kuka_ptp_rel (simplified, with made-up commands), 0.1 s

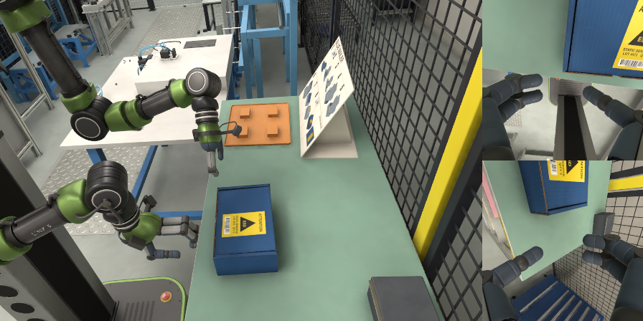R joints -14 -22 129 -1 -102 14, 416 -165 161, 71 0 -70, 70 -1 71, 49, tips 0 -34 131, 12 33 132, -12 32 132. L joints -7 3 108 40 -102 107, 474 106 159, 2 1 -100, -2 -100 -1, 50, tips 0 34 131, 12 -33 132, -12 -33 132. Torso joints 743. Base. Camera 581 -629 788, -4 77 -64, 99 -3 -10

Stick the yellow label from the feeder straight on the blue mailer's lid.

R: GRIP(49.7)
L: PTP_REL {A1 0.08, A2 -0.01, A3 -0.03, A4 0.02, A5 -0.02, A6 -0.09}
L: GRIP(50.5)
